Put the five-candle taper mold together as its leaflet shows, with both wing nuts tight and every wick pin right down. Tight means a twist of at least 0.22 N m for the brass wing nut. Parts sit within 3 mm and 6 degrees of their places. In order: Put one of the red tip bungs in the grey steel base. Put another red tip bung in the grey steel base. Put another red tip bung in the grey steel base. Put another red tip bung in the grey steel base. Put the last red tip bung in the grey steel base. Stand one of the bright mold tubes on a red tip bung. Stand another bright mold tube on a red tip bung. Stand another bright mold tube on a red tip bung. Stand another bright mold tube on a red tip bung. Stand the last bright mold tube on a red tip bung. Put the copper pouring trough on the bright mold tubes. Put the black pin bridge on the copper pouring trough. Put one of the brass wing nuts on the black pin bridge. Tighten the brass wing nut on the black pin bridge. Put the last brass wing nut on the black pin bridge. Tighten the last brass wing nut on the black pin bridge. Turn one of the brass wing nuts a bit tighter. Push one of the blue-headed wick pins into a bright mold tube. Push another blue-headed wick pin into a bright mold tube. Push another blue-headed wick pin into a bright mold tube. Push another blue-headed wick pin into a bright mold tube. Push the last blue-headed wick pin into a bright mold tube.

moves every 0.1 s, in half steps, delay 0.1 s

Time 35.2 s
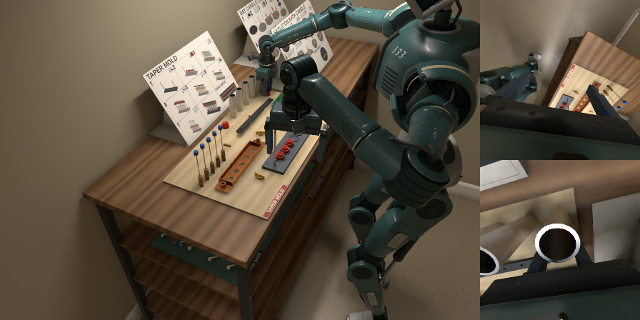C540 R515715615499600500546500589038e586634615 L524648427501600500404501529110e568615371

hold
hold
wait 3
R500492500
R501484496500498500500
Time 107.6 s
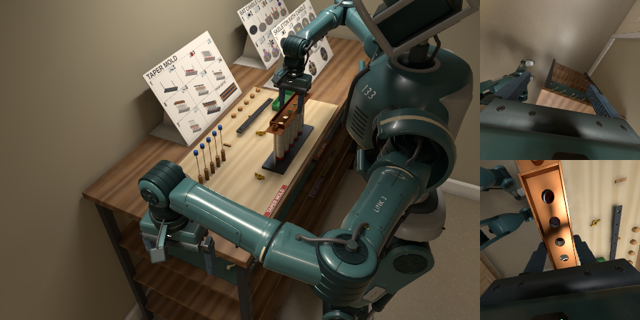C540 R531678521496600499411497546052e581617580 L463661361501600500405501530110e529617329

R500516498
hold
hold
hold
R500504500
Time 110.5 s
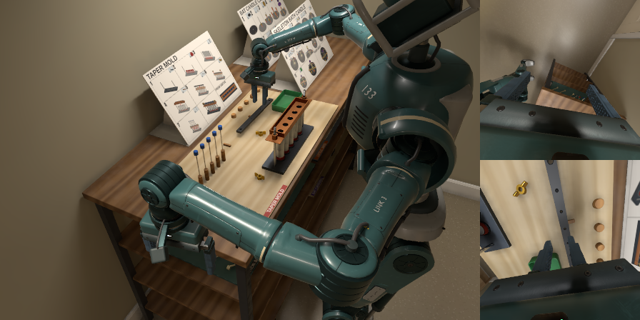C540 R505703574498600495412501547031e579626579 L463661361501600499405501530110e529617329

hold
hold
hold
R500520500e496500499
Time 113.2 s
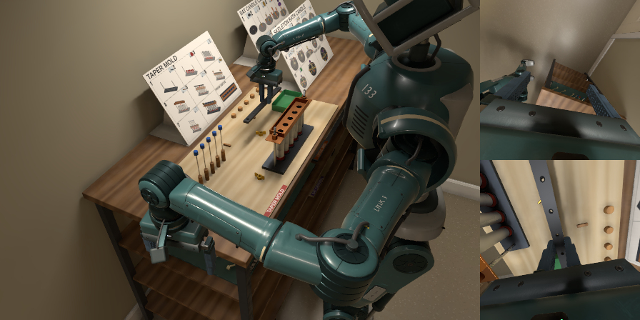C540 R514691560498600496412500547019e588622581 L463661361501600500405501530110e529617329

R543436421502500498500
R545440421
R546444419502498498500
R548448414e489478496
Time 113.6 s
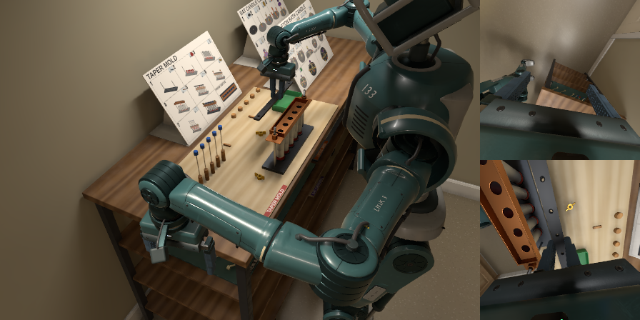C540 R522679545498600498412499547019e590620581 L463661361501600500405501530110e529617329

R546458417502500498500e481476495
R535482435e479486496
R523504455e481492495
R512510478e489500498
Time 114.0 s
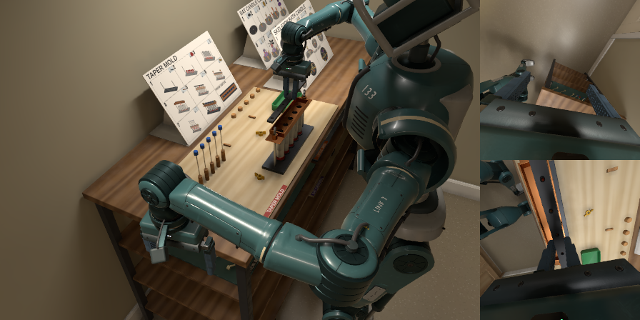C540 R532670529499600500411499546019e587616581 L463661361501600500405501530110e529617329

Re498500498
hold
hold
R500500500
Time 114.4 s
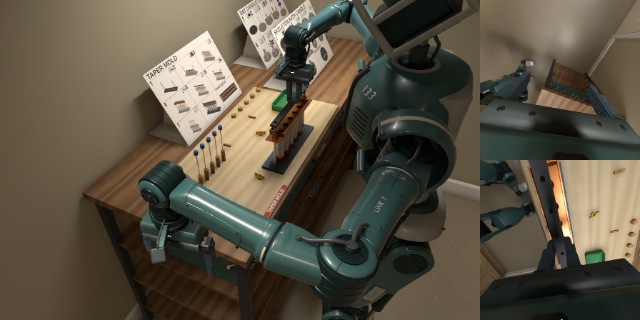C540 R534672526499600500411500546019e586616581 L463661361501600499405501530110e529618329

R500506500
R500510498
R500512498
R498512500502498498500
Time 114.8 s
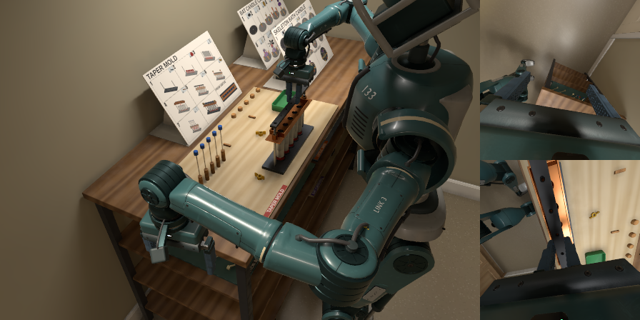C540 R533673526499600499411500546019e586616581 L463661361501600500405501530110e529617329

R498510500
R500510500500500500500
R500512500
R500512500
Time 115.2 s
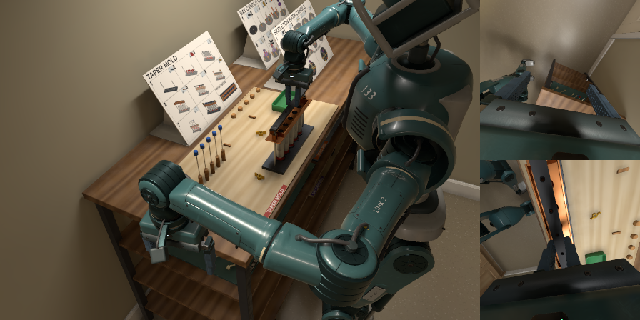C540 R533675526500600500411500546019e585617580 L463661361501600500405501530110e529617329

R500510500
R500510500
R500510500
R500506500
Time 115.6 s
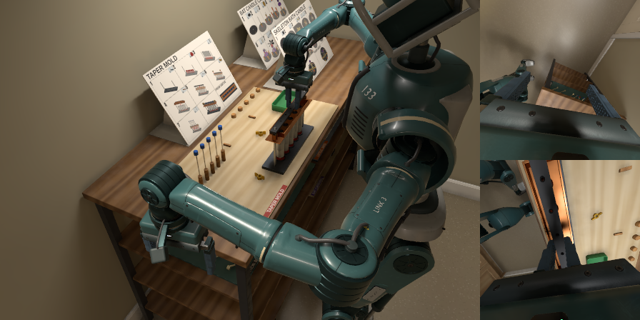C540 R533678526500600500411500546019e585618581 L463661361501600500405501530110e529617329

R500502500
hold
hold
R500510500
R500520500
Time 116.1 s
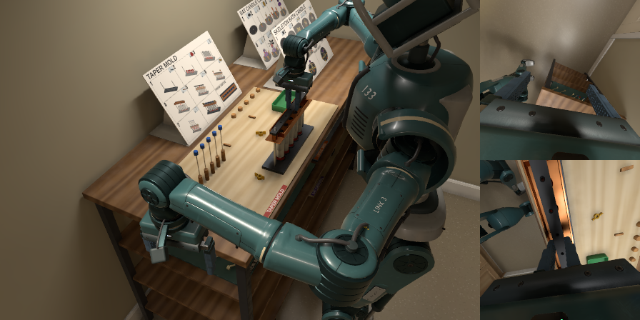C540 R533679526500600500411500546019e585618581 L463661361501600500405501530110e529617329

R500516500
hold
hold
hold
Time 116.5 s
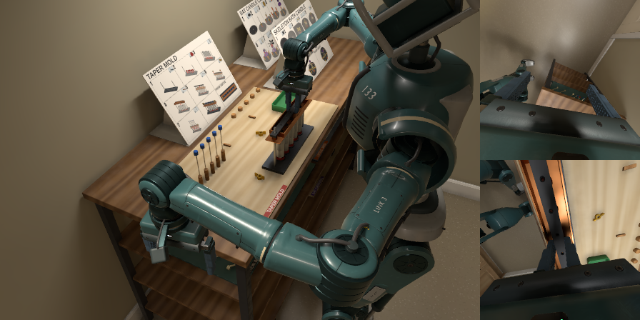C540 R533681526500600500411500546019e585619581 L463661361501600500405501530110e529617329

R500500500
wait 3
R500500500500500500515
R500500500500500500511
hold
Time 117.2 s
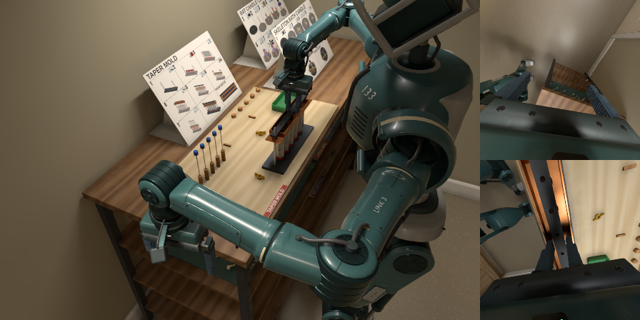C540 R533681526500600500411500546028e585619581 L463661361501600500405501530110e529617329

hold
R500492500
R498470498
R489454484502502500500
R470454457506504497500
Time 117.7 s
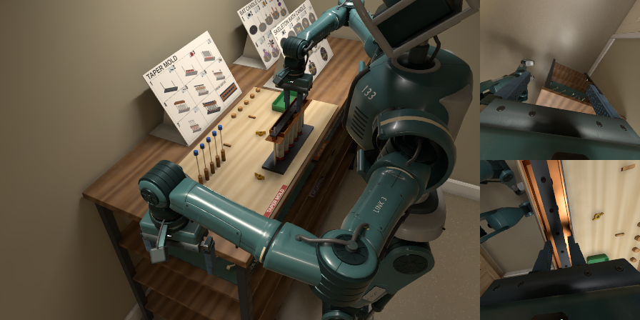C540 R533678526500600500411500546030e585618581 L463661361501600500405501530110e529617329

R452464433507504495520
R443476421509504494500e381458448
R443488419509506494500
R445496418507506495500
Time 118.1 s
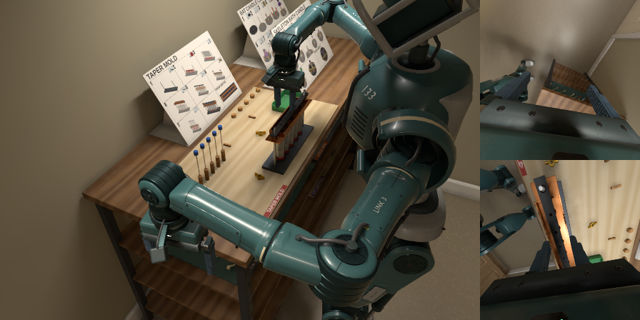C540 R523670511504600506413500549047e558609569 L463661361501600499405501530110e529617329

R445504418507506495500
R443512419509504496500
R445522420508504497500
R449538428506504497500
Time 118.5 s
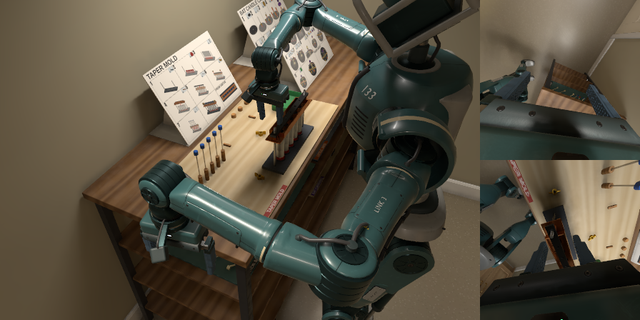C540 R512671495508599512415500552050e542607555 L463661361501600499405501530110e529617329

R459558442506504497500
R476582466
R487596486500502500500e479542473
R496602499e487548486
